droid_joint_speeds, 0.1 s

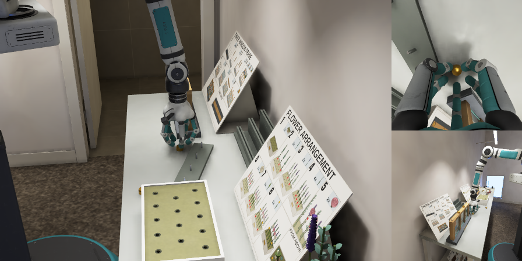R joints 21 69 99 1 12 -97, 498 -162 37, 0 0 -100, 25 97 0, 38, tips 0 -27 146, 26 -8 146, 16 22 146, -16 22 146, -26 -8 146. Torso joints 882. Base. Camera -77 -1439 784, 40 80 -45, 89 -45 -2

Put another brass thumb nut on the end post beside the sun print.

[-0.04, 0.16, -0.14, -0.47, -0.01, 0.50, 0.76, 0.000, 0.000, 0.000, 0.000, 0.000, 0.000, 0.000, 0.000, 0.000, 0.000, 0.000, 0.000, 0.000, 0.000, 0.000, 0.000, 0.000, 0.000, 0.00]
